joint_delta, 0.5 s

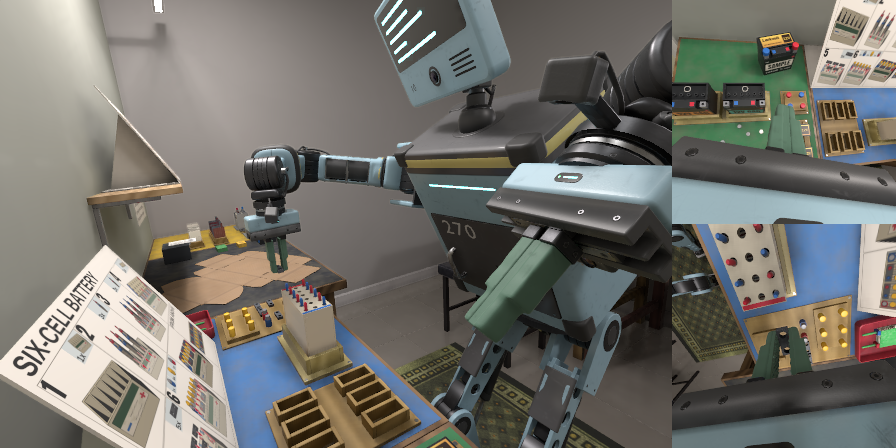R joints 130 42 -97 102 -80 90 -31, 506 -203 170, -1 0 -100, 100 0 -1, 13. L joints 142 82 -95 128 80 -66 36, 496 342 284, 69 -17 -70, -24 -97 0, 0. Torso joints 406. Base. Camera 674 485 408, -41 -88 -22, -89 44 -10

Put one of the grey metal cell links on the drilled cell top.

R492318513425512483606487 L503500502500503498499501 T499 B500500500
